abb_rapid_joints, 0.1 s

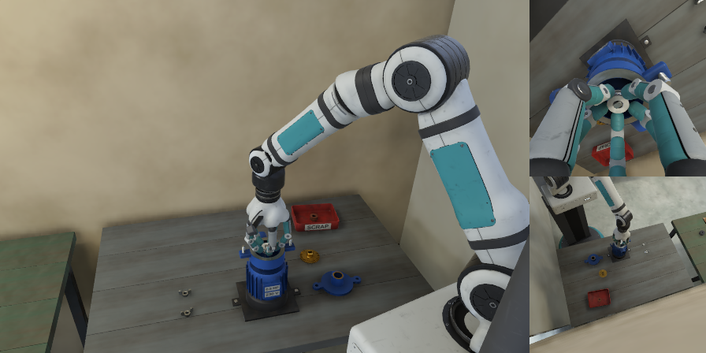R joints -22 27 108 0 44 34, 532 194 191, 0 0 -100, 98 -21 0, 27, tips 0 -20 147, 20 -6 146, 13 18 146, -13 18 147, -20 -6 147. Torso joints 741. Base. Camera -203 558 890, 77 -37 -52, -43 -90 1
MoveAbsJ [-22.2,27.2,108.3,0.2,44.3,34.3], vmax, fine, tool0;
g_MoveTo 27.1;
Set_thumb [0.0,-20.2,146.9];
Set_index [19.5,-5.9,146.3];
Set_middle [13.0,17.8,146.5];
Set_ring [-13.5,17.8,147.1];
Set_little [-20.1,-6.1,147.1];
Set_torso [741.4];
Set_base [0.0,0.0,0.0];

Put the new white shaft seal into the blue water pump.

MoveAbsJ [-22.2,26.3,108.0,0.2,45.5,34.3], vmax, fine, tool0;
g_MoveTo 36.9;
Set_thumb [0.0,-26.2,145.9];
Set_index [24.5,-7.9,146.3];
Set_middle [15.9,21.7,146.5];
Set_ring [-16.4,21.6,147.1];
Set_little [-25.1,-8.1,146.1];
